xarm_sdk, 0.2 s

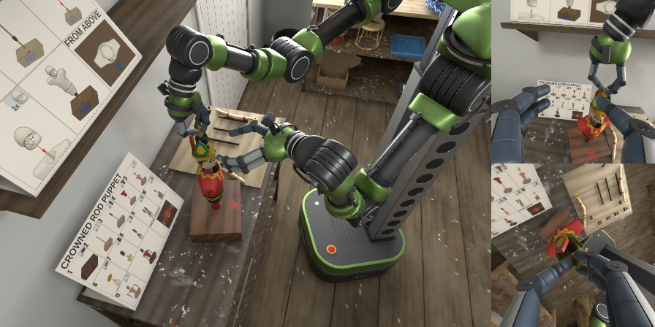R 681 126 1233, -13 -15 -98, -69 -70 20, 1, tips 0 -8 144, 12 9 147, -12 11 147. L 604 262 1307, 89 -33 -31, -35 -93 -4, 68, tips 0 43 145, 12 -42 147, -12 -42 147. Base. Camera 618 745 1877, -6 -60 -80, -99 14 -4
right.set_servo_cartesian([681.3, 125.7, 1233.0, 168.4, -0.7, -44.4])
right.set_gripper_position(6)
right.move_thumb(0.0, -8.0, 144.4)
right.move_index(11.5, 9.4, 146.9)
right.move_middle(-11.5, 10.6, 146.8)
left.set_servo_cartesian([603.7, 262.3, 1306.7, -173.5, -71.6, -26.9])
left.set_gripper_position(455)
left.move_thumb(0.0, 42.9, 145.3)
left.move_index(11.5, -41.7, 146.7)
left.move_middle(-11.5, -41.7, 146.7)
base.move(0.0, 0.0, 0.0)

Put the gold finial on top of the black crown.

right.set_servo_cartesian([681.1, 125.7, 1229.6, 168.3, -0.7, -45.2])
right.set_gripper_position(2)
right.move_thumb(0.0, -4.7, 143.2)
right.move_index(11.5, 3.5, 144.8)
right.move_middle(-11.5, 5.3, 144.4)
left.set_servo_cartesian([603.8, 262.4, 1306.6, -173.5, -71.5, -26.9])
left.set_gripper_position(459)
left.move_thumb(0.0, 43.2, 145.3)
left.move_index(11.5, -42.0, 146.7)
left.move_middle(-11.5, -42.1, 146.7)
